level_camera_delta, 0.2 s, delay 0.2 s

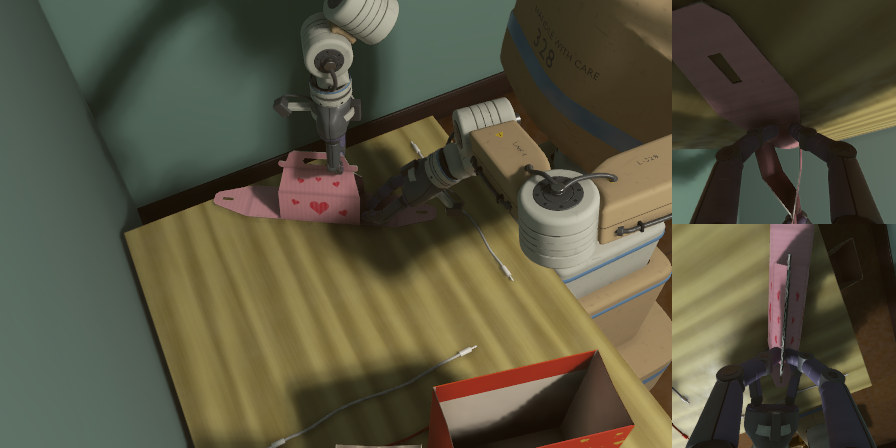R -54 842 761, 0 100 0, 11 0 99, 0, tips 0 -9 145, 0 5 145. L -6 943 743, -71 70 9, -26 -14 -96, 10, tips 0 13 146, 0 -13 146. Base. Camera 960, -6 80 60, 100 7 0

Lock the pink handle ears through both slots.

R499497501500501500500t500517491i500478486 L511487499499500499518t500500500i500482505 B500500500
